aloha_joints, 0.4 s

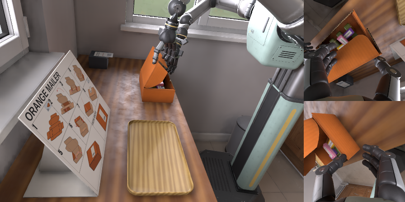R joints 96 62 -122 118 -32 -1 -101, 496 -177 872, 24 50 -83, -41 -73 -55, 40, tips 0 -30 145, 23 28 147, 0 28 147, -23 28 146. L joints 120 10 -118 99 -64 17 56, 537 28 1004, 13 1 -99, 52 85 8, 93, tips 0 56 145, 23 -53 147, 0 -54 147, -23 -54 146. Torso joints 733. Base. Camera 549 971 1336, 0 -85 -52, -99 -8 12
[2.089, 0.180, -2.064, 1.736, -1.111, 0.302, 0.973, 0.73, 0.000, 0.056, 0.145, 0.023, -0.053, 0.147, 0.000, -0.054, 0.147, -0.023, -0.054, 0.146, 1.683, 1.075, -2.124, 2.052, -0.567, -0.022, -1.764, 0.32, 0.000, -0.030, 0.145, 0.023, 0.028, 0.147, 0.000, 0.028, 0.147, -0.023, 0.028, 0.146, 0.733, 0.000, 0.000, 0.000]

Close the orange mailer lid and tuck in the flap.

[2.094, 0.165, -2.074, 1.797, -1.098, 0.230, 1.045, 0.71, 0.000, 0.054, 0.146, 0.023, -0.053, 0.147, 0.000, -0.054, 0.147, -0.023, -0.052, 0.147, 1.677, 1.055, -2.129, 2.039, -0.580, -0.025, -1.753, 0.20, 0.000, -0.022, 0.144, 0.023, 0.028, 0.147, 0.000, 0.028, 0.147, -0.023, 0.028, 0.146, 0.733, 0.000, 0.000, 0.000]
